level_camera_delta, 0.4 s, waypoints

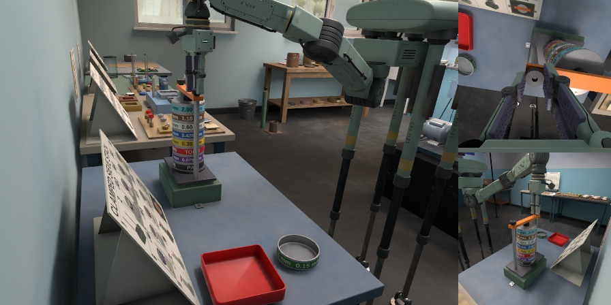R -82 155 890, 0 100 0, -53 0 85, 26. Base. Camera 525, 2 37 93, 100 -5 0

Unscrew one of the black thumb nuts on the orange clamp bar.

R500501500500396500497
